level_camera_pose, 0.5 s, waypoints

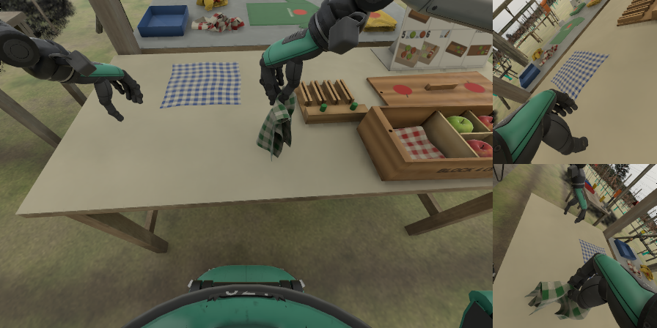R 62 262 345, -1 100 1, -91 -1 41, 0, tips 12 34 125, 22 48 125, 4 50 126, -13 48 122, -27 49 109. L -304 324 392, 0 100 -1, -31 -1 -95, 56, tips 15 -11 125, 21 -83 126, 4 -82 126, -12 -83 122, -28 -85 109. Base. Head 0 49. Camera 453, 0 83 55, 100 0 0
R516565336499600501409499541000t500500500i500500500m500500500r500500500l500500500 L424581348500600499469499405056t500500500i500500500m500500500r500500500l500500500 B500500500 E500500

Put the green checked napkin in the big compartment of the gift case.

R534566320499600501448499585000t505518494i498491496m500495498r500499500 Lr500499500l501500500
